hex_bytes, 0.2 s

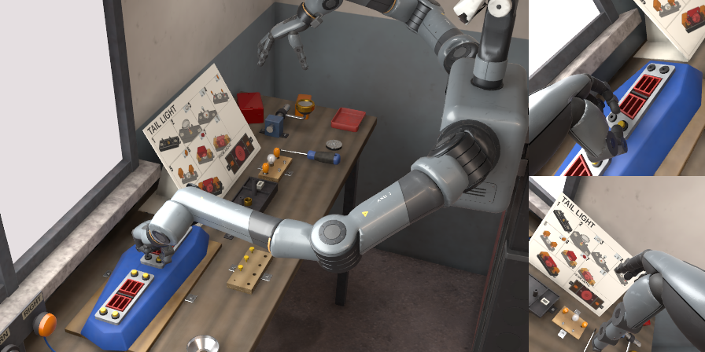R 54 822 1749, 0 100 0, -96 0 28, 96, tips 17 -13 122, 29 106 123, 6 107 125, -18 107 121. L -242 1102 1292, 2 99 13, 66 9 -75, 8, tips 17 -29 107, 25 -63 109, 6 -44 69, -13 -41 61. Base. Camera 1181, 0 56 83, 100 -1 0

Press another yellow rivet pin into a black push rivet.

8008008008008008000008008008008008008008008008008008008009478ED7F37FA7BF804EC280080080080080080080080082280380981C800800800
